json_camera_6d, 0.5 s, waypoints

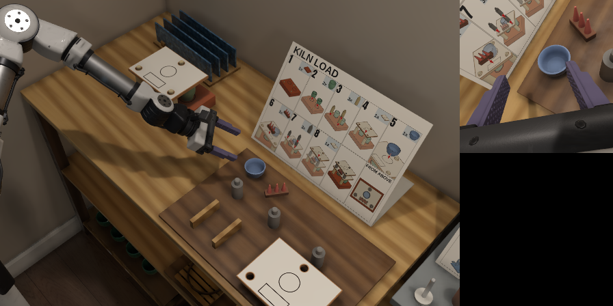R 9 -23 1393, 83 37 43, -12 85 -51, 69. Base. Camera 1154, -1 -64 -77
{"arm": {"position": [0.009, -0.023, 1.393], "rotation": [0.552, -0.373, -0.746, -0.116, 0.851, -0.512], "gripper": 0.069}, "base": [0.000, 0.000, 0.000]}

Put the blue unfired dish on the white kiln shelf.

{"arm": {"position": [0.041, -0.002, 1.382], "rotation": [0.575, -0.480, -0.663, -0.105, 0.760, -0.641], "gripper": 0.069}, "base": [0.000, 0.000, 0.000]}
